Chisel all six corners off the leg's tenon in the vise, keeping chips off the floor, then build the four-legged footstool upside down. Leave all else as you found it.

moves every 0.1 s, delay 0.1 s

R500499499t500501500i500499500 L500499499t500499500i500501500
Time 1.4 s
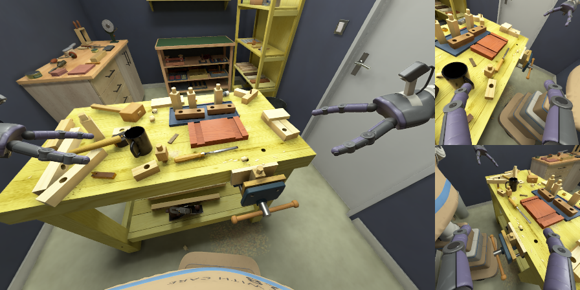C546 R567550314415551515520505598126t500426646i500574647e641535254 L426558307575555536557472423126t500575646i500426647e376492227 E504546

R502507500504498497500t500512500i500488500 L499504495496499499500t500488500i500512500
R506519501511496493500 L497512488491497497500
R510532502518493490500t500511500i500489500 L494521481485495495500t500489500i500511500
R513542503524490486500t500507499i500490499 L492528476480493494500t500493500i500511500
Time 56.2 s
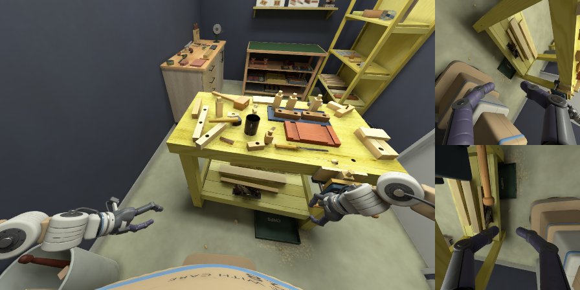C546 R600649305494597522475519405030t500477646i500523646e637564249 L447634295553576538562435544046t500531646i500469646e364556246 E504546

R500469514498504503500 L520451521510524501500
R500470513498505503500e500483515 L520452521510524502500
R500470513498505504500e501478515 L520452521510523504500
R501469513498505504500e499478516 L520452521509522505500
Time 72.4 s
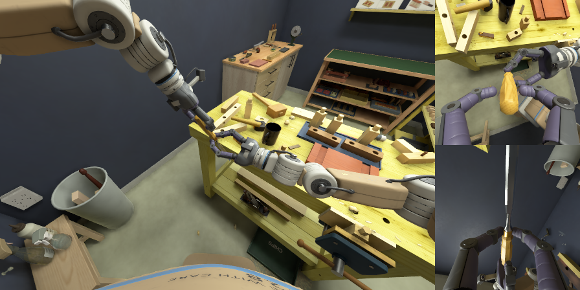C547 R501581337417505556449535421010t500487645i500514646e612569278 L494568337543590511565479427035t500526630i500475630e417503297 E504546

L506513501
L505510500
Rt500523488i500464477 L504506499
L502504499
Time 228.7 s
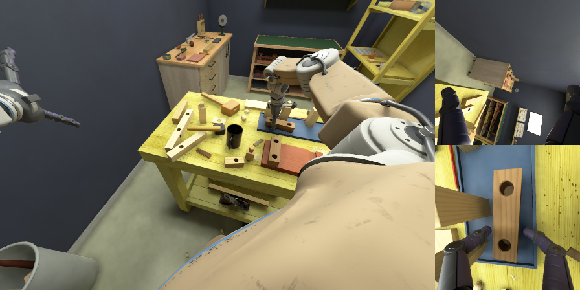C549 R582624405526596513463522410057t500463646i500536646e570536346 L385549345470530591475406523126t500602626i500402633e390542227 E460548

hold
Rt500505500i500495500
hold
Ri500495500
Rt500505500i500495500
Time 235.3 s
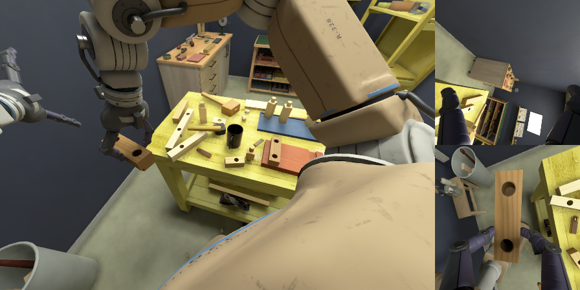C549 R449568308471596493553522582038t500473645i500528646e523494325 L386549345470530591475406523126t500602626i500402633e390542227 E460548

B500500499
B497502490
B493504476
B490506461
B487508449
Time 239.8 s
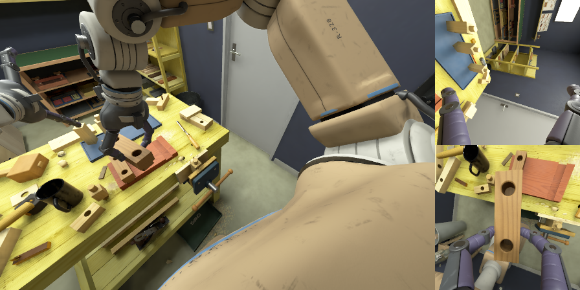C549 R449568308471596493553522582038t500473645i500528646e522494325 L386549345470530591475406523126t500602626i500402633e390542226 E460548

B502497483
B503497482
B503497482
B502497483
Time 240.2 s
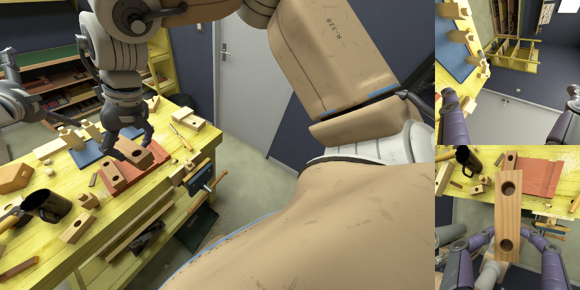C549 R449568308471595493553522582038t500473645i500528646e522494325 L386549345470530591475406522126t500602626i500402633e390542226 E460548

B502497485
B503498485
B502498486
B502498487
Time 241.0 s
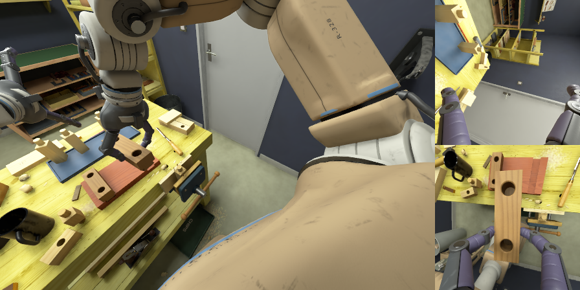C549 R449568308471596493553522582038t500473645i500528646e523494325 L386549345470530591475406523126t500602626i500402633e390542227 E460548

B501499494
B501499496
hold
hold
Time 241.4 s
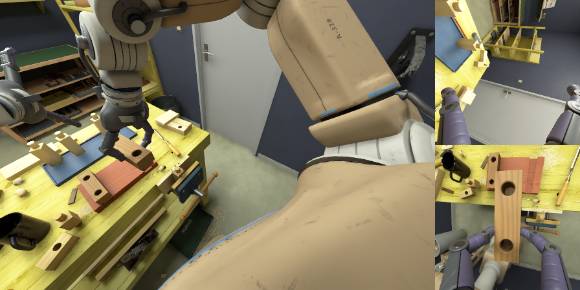C549 R449568308471596493553522582038t500473645i500528646e523494325 L386549345470530591475406523126t500602626i500402633e390542227 E460548

B500500499
B500500497
B500499496
B501499495
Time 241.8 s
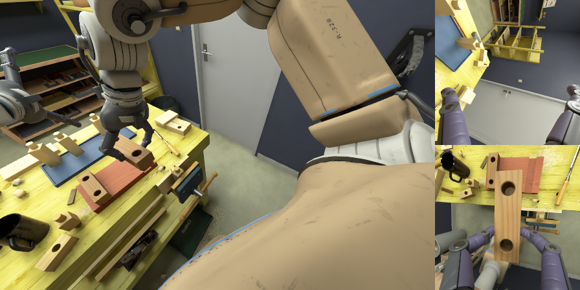C549 R449568308471596493553522582038t500473645i500528646e523494325 L386549345470530591475406523126t500602626i500402633e390542227 E460548

B501499494
B501499493
B501499492
B501499491
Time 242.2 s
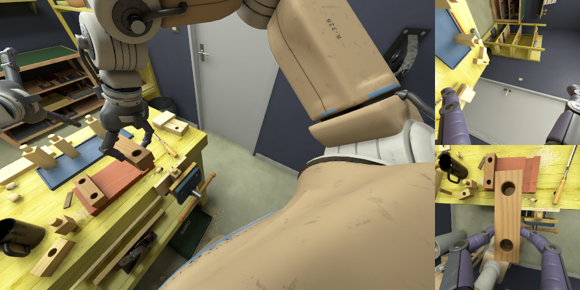C549 R449568308471596493553522582038t500473645i500528646e523494325 L386549345470530591475406523126t500602626i500402633e390542227 E460548

B501498491
B502498492
B502499493
B501499493
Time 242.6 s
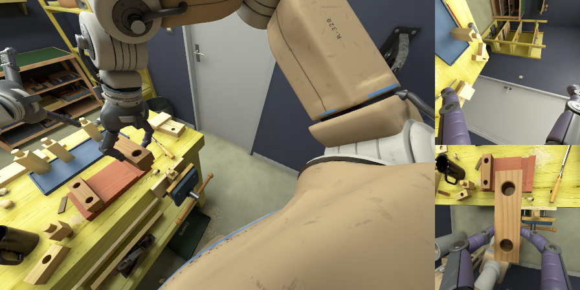C549 R449568308471595493553522582038t500473645i500528646e523494325 L386549345470530591475406523126t500602626i500402633e390542227 E460548

B500499494
B501499495
hold
B500500498
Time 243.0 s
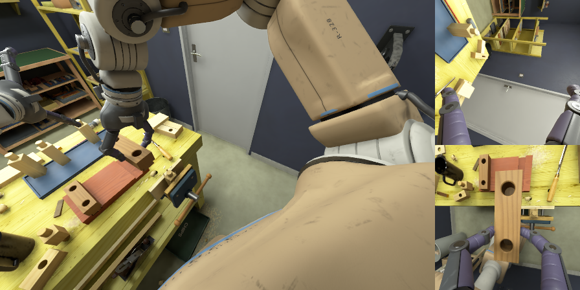C549 R449568308471595493553522582038t500473645i500528646e523494325 L386549345470530591475406522126t500602626i500402633e390542227 E460548

hold
hold
hold
hold
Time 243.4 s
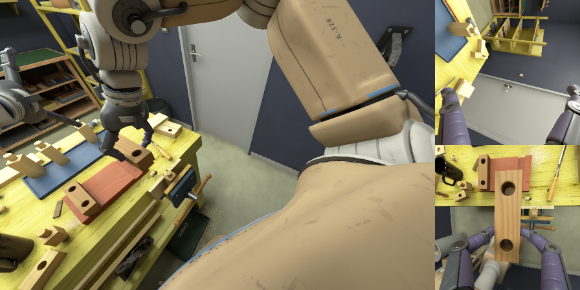C549 R449568308471596493553522582038t500473645i500528646e523494325 L386549345470530591475406523126t500602626i500402633e390542227 E460548

hold
R501503499e498507501 L501502499e501504502
R501510499e497517503 L502510499e501511502
R502517499e496526504 L501518499e500518501
R502523499e496531505 L501524499e500523501
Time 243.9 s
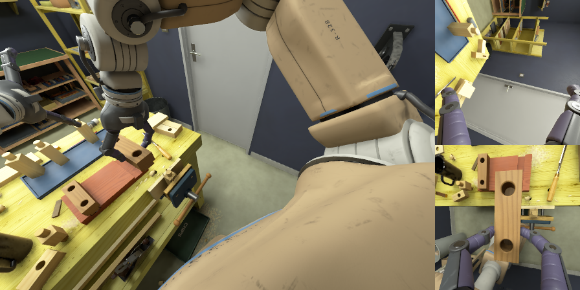C549 R449569308471596493553522582038t500473645i500528646e523495326 L386550345470530591475406523126t500602626i500402633e390542227 E460548

R501525499e496531504 L501525499e500524501
R501523499e496529503 L501522499e500523501
R501520499t500524492i500460480e497527503 L501520498e500522502
R502520499e497526503 L502520498e500522502
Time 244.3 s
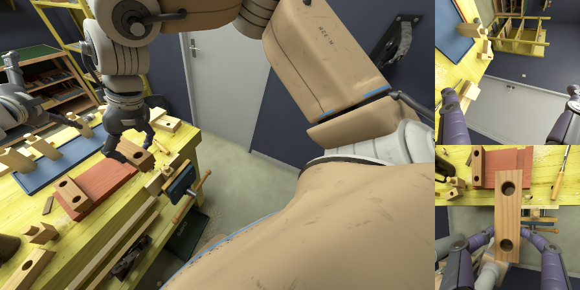C549 R449570307471596493553522582038t500473645i500528646e522499328 L386551344470530591475406523126t500602626i500402633e390542227 E460548

R501518499e497525502 L502517499e501519502
R502514499e497524501 L501514499e501518503
R501505499e498516500
hold
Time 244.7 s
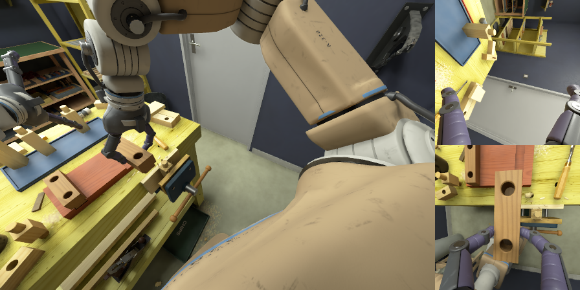C549 R450569307471596493553522582038t500472645i500527646e522500328 L387550344470530591475406523126t500602626i500402633e390542226 E460548

L502497499
hold
hold
R500508500e498503501 L499510503500502500500
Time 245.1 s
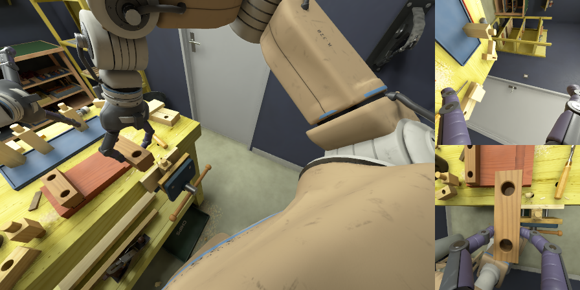C549 R450568307471595493553522582038t500472645i500527646e521500328 L387549344470530591475406522126t500602626i500402633e390541227 E460548

R500518501501501501500e497504501 L497522508500505500500
R499527501502501501500 L494533513500508500500
R498531502502501501500 L493539515500509500500
R497534502502501501500 L493542516500509499500
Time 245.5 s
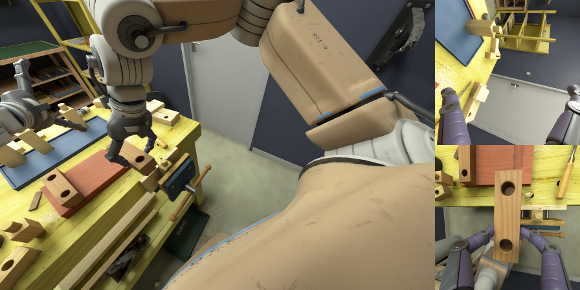C549 R449575307471595495553521582038t500472645i500527646e520502329 L385558347476530592476406525126t500602626i500402633e391545227 E460548

R498534501502501501500 L493542516500509499500
R499532501502501501500 L495539512500508500500
R499528501502501501500 L497534508500506500500
R500521500 L500526503500503500500
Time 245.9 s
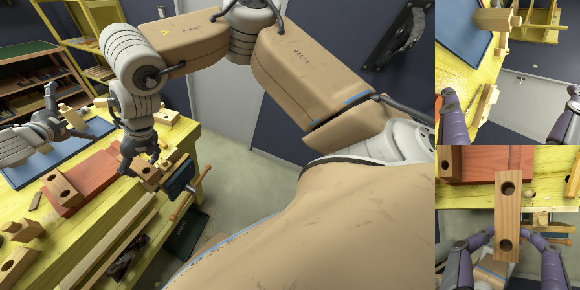C549 R448590308470595497554519582038t500472645i500527646e517511331 L382576354488531594479406528126t500602626i500402633e396551231 E460548

R501515499 L502521500
R501510499 L502514498
R501507499 L502509498
L502504498
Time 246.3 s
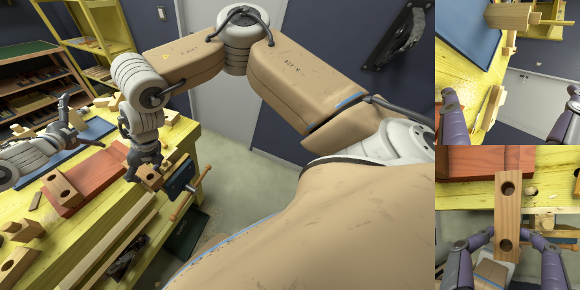C549 R447598308470595499555519582038t500472645i500527646e515515331 L382586356491531595480406529126t500602626i500402633e400555234 E460548

hold
R501498500
L501498498
hold
R499498501500500501500
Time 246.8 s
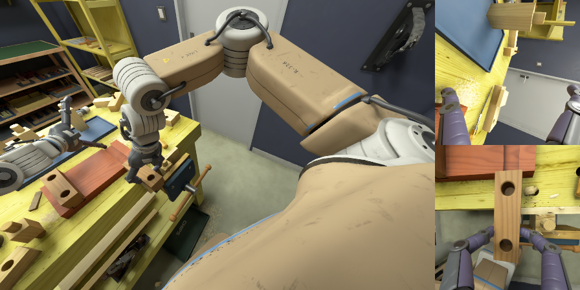C549 R447600309470595499555519582038t500472645i500527646e515516331 L382587356491531595480406529126t500602626i500402633e400556234 E460548

R496497502500500502500
R496497502
R497498502
hold
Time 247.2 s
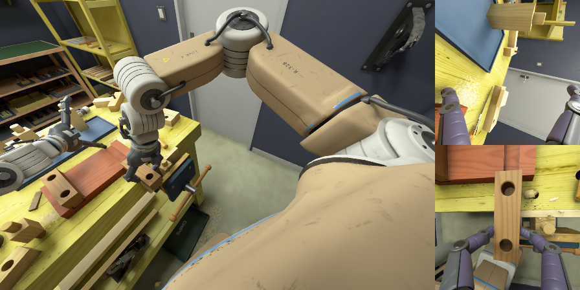C549 R446599309468595498554520582038t500472645i500527646e515516332 L382587355491531595480406529126t500602626i500402633e400556234 E460548

hold
hold
R501498499499500501500
R500498500 L502499498
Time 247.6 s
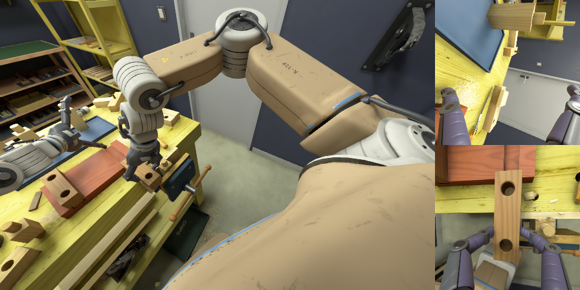C549 R445599310468595498554520582038t500472645i500527646e515517332 L382587356491531595480406529126t500602626i500402633e400556234 E460548

R499498500 L503499498
R498498501 L504499497499500499500
R498498501 L504499496
R497498502 L504499496499500499500
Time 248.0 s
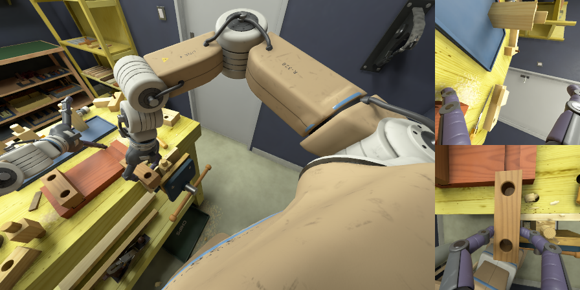C549 R444599310468595497554521581038t500472645i500527646e515517332 L383588355491532594479407529126t500602626i500402633e400556234 E460548

R496499503 L506500496
R495499503 L507500496499500498500i500496495
R494499504 L508501495i500494493
R493499505 L510502495498500497500i500491490
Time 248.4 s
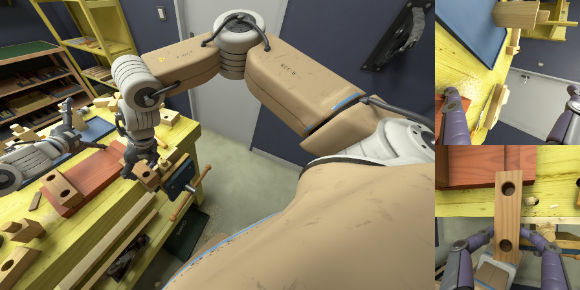C549 R443599311468595497554521581038t500472645i500527645e514517331 L384588354491533594478407530126t500602626i500406636e399556232 E460548

R491500506500500501500 L512502495498501496500i500488487
R490500507 L513502495498501495500i500484482
R488499508t500528489i500463484 L514502495i500480478
R487499509 L514502496i500475472
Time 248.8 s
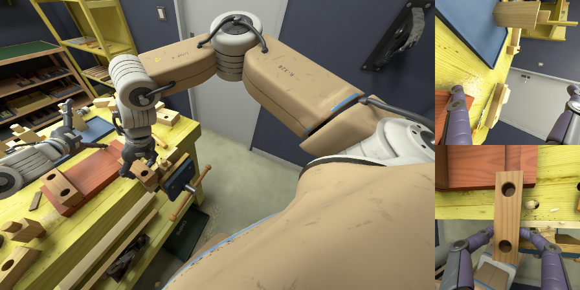C549 R440600313469595496554521581038t500472645i500526645e513518330 L384588353491532594478407530126t500602626i500413642e398557231 E460548

R487499509 L514503496496501494500i500473471
R487499508 Li500473471
R490500507 Li500473471
R493500505 L513503496i500473471
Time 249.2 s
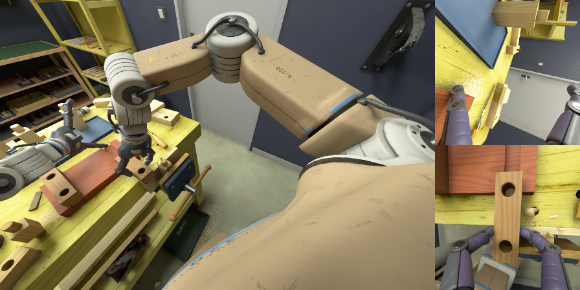C549 R437599315469595496554521582038t500472645i500527645e511518329 L385588353491532594479407530126t500602626i500413642e398558231 E460548

Li500474471
Li500474471
Li500474471
Li500474471
Li500474471
Li500474471
Li500474471
Li500474471
Li500474471
Li500475471
Li500475472
Li500475472
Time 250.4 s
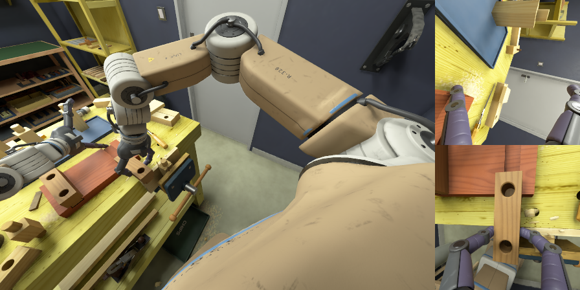C549 R437599315469595496554521582038t500472645i500527645e510518329 L385588353491532594479407530126t500602626i500412641e398557231 E460548

Li500475472
Li500475472
Li500475472
Li500475472
Li500475472
Li500475472
Li500475472
Li500475472
Li500475472
Li500475472
Li500475472
Li500475472
Li500475472
Li500475472
Li500475472
Li500475472
Li500475472
Li500475472
Li500475472
Li500475472
Li500475472
Li500475472
Li500475472
Li500475472
Li500475472
Li500475472
Li500475472
Li500475472
Li500475472
Li500475472
Li500475472
Li500475472
Li500475472
Li500475472
R494500505 Li500475472
R491500507501502502500 Li500475472
R488501509502502503500 Li500475472
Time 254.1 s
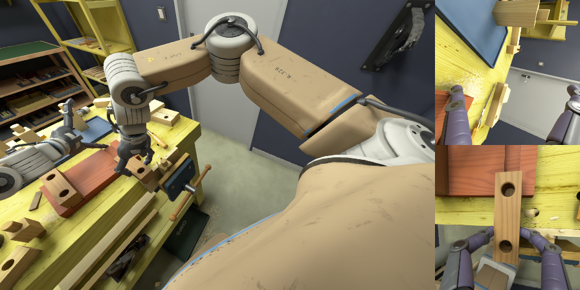C549 R437599315469595496554521582038t500472645i500527645e510518329 L385588353491533594479407530126t500602626i500412641e398557231 E460548

R485501511503502504500 Li500475472
R483500512503502504500 Li500475472
R483500512502502504500 Li500475472
R483500513502502505500 Li500475472
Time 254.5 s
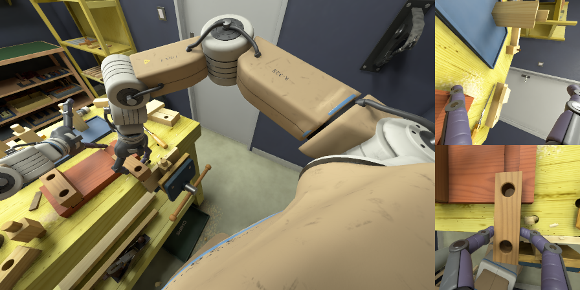C549 R433600317467594499554520581038t500472645i500527645e508519327 L385588353491532594479407530126t500602626i500412641e398557231 E460548

R483499513503502505500 Li500475472
R483499513503502504500 Li500475472
R483499513503501504500 Li500475472
R483500513503501505500 Li500475472
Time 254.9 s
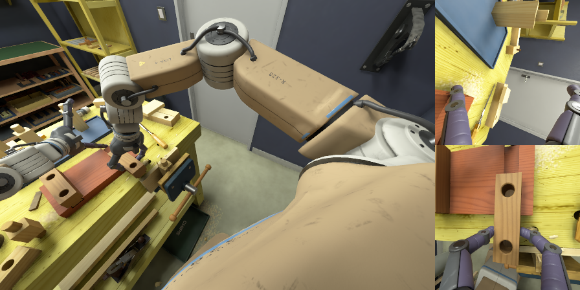C549 R428600321463593501555521581038t500472645i500527645e506520326 L385588353491532594479407530126t500602626i500412641e398557231 E460548

R483500513503502505500 Li500475472
R483500513502502505500 Li500475472
R483499513502502504500 Li500475472
R484499512503502504500 Li500475472
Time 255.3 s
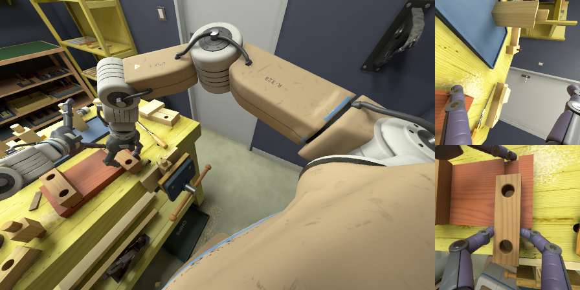C549 R423600324460592503554521581038t500472645i500527645e504521324 L385588353491532594479407530126t500602626i500412641e398557231 E460548

R486499511503501504500 Li500475472
R489499509502501504500 Li500475472
Li500475472
Li500475472
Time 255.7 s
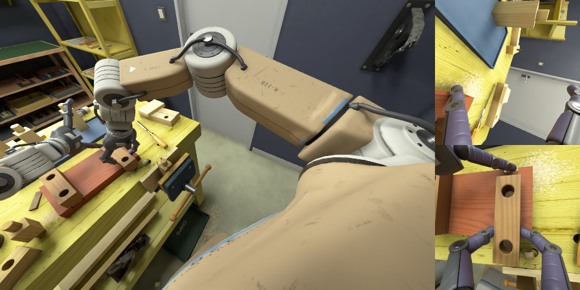C549 R419600327458591505554521581038t500472645i500527645e502522322 L385588353491532594479407530126t500602626i500412641e398557231 E460548

R495499505 Li500475472
Li500475472
Li500475472
Li500475472
L512503497497500494500i500475472
Li500475472
L512504497i500475472
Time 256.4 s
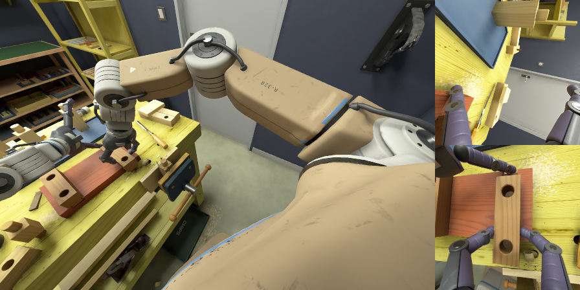C549 R419600327457590506554521581038t500472645i500527645e502522322 L385588353491532594479407530126t500602626i500412640e398557231 E460548

Li500475472
Li500476472
Li500476472
Li500476472
Li500476472
Li500476472
Li500476472
Li500476472
Li500476472
Li500476472
Li500476472
Li500476472
Li500476472
Li500476472
Li500476472
Li500476472
Li500476472
Li500476472
Li500476472
Li500476472
Li500476472
Li500476472
Li500476472
Li500476472
Li500476472
Li500476472
Li500476472
Li500476472
Li500476472
Li500476472
Li500476472
Li500476472
Li500476472
Li500476472
Li500476472
R497499504 L509501500498501495500i500476472
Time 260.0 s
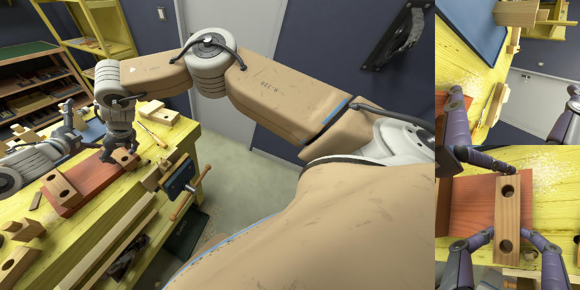C549 R418600327457590506554521581038t500472645i500527645e502523322 L385588353491533594479407530126t500602626i500411640e397557231 E460548

R499499502 L503496506500501499500i500476472
R500499501 L496493507501500501500i500477473
L490494501i500483478
L487494491502499498500i500489483
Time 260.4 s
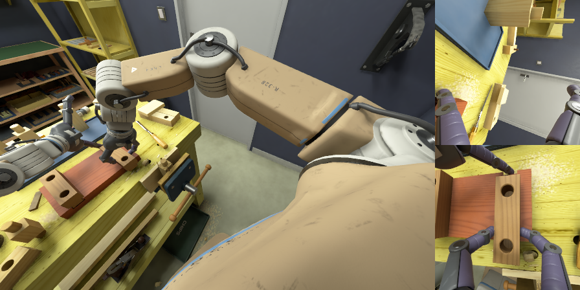C549 R419600327456590506554521581038t500472645i500527645e503522322 L383586355491530595482406528126t500602626i500395627e399556233 E460548

R501499500 L487495477507499499500i500493487
R501499500 L493498473509500499500i500495489
R500499501 L502502479504500498500i500495490
R499499502 L511506488499500496500i500494489
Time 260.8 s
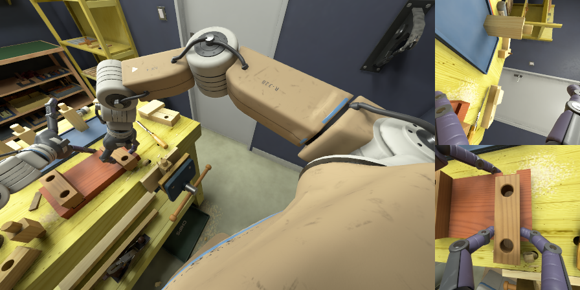C549 R419600327456590506554521581038t500473645i500528646e503522322 L379584348491521597480404519126t500602626i500393624e394560225 E460548

R498499503 L516508492497501495500i500492486
R496499505 L518509493496501495500i500491484
R492499507502502503500 L517508495496501494500i500488482
R488499509503502505500 L516507496i500486480
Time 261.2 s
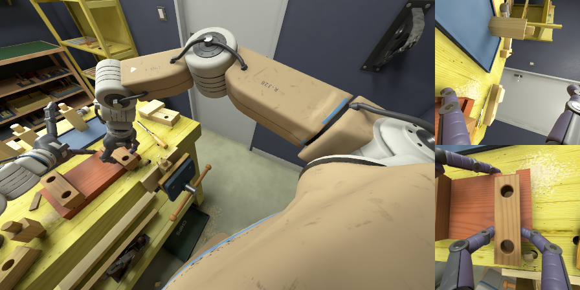C549 R419600327457590506554520582038t500473645i500528645e502522322 L379586345490522597480404520126t500602626i500402634e392561221 E460548

R484499510503502507500 Li500484478
R484499511503502507500 Li500483478
R485499510503503507500 L516505499i500483477
R488499508 Li500483477
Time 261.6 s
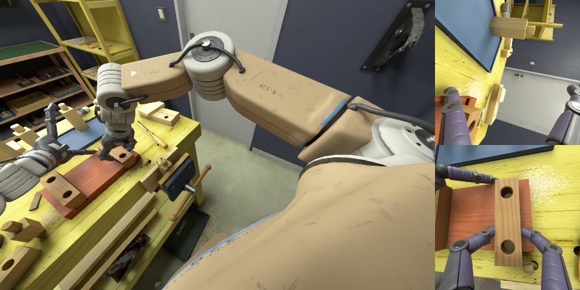C549 R414600330452587510553520582038t500474644i500529645e502524322 L379586345491523597481404521126t500602626i500405635e392562221 E460548

R491499506501502504500 Li500482477
Rt500524491 Li500482477
Li500483477
Li500483477
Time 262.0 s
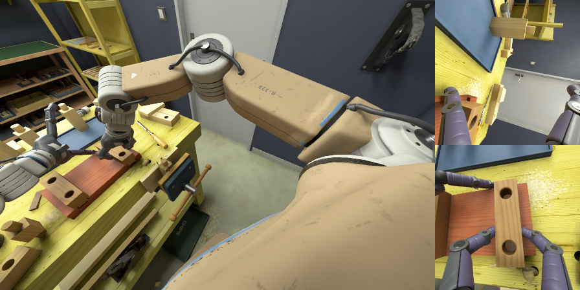C549 R413600331450586512554520582038t500475644i500530645e501525322 L379586345491523597481404521126t500602626i500404635e392561221 E460548

Li500483477
Li500483477
Li500483477
Li500483478
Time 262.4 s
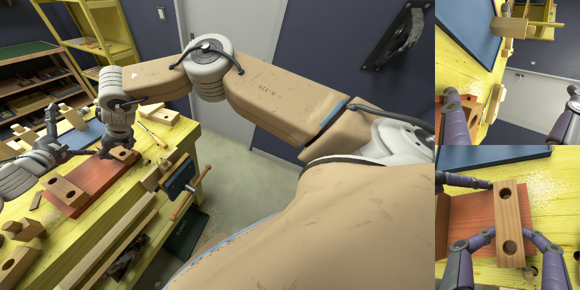C549 R413600331450586512554519582038t500475644i500530645e501525322 L379586345491524597481404522126t500602626i500404635e391561221 E460548

Li500483478
Li500483478
Li500483478
Li500483478
